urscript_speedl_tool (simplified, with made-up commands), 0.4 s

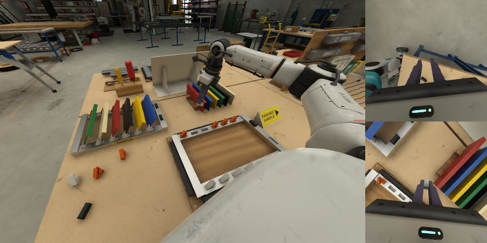R 94 362 556, -18 97 15, 56 -2 83, 15. L -470 319 -16, 0 100 0, -74 0 68, 29. Base. Head -34 43. Camera 487, 0 68 73, 100 0 0

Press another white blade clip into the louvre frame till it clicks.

right: speedl(in_tool([-0.251, -0.109, -0.057, 0.19, -0.03, -0.75]), a=5)
right: rq_move(254)
left: speedl(in_tool([0.000, 0.000, 0.000, 0.00, 0.00, 0.00]), a=5)
left: rq_move(197)
set_base([0.000, 0.000, 0.000])
set_head([0.00, 0.00])
